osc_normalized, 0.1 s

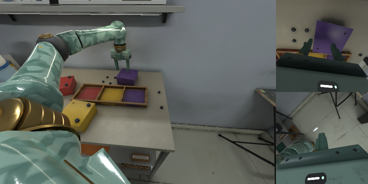R 294 -530 123, 50 9 -86, 16 -99 -1, 0. L 528 508 92, 0 0 -100, 45 -89 -1, 62. Base. Head 42 43. Camera 173 54 414, 54 49 -68, 67 -74 0

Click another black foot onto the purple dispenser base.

[0.000, 0.000, 0.000, 0.000, 0.000, 0.000, 1.00, -0.061, 0.105, 0.003, -0.001, 0.000, -0.013, -0.13, 0.000, 0.000, 0.000, 0.000, 0.000]
